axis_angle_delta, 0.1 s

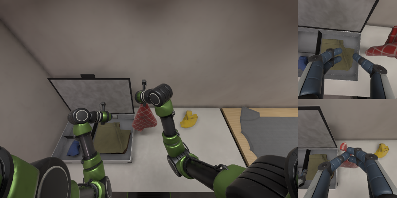R 526 25 517, 61 0 -79, 7 -100 5, 0, tips 0 -3 145, 12 7 147, -12 9 144. L 466 251 383, 47 0 -88, 0 -100 0, 25, tips 0 22 145, 12 -21 146, -12 -21 146. Base. Head 0 52. Camera 109 -2 1036, 62 0 -79, 0 -100 0

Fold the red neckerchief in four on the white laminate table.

right position: 0.0 0.0 0.0; rotation: -0.98 -0.03 -0.17 0.1; gripper: 0.0; thumb: 0.0 1.4 -0.7; index: 0.0 -1.4 -0.6; middle: 0.0 -0.5 -0.2
left position: 0.0 0.0 0.0; rotation: -0.99 0.00 -0.14 0.1; gripper: 2.5; thumb: 0.0 0.0 0.0; index: 0.0 0.0 0.0; middle: 0.0 0.0 0.0
base: 0.1 -4.2 0.0
head: 0.1 0.0
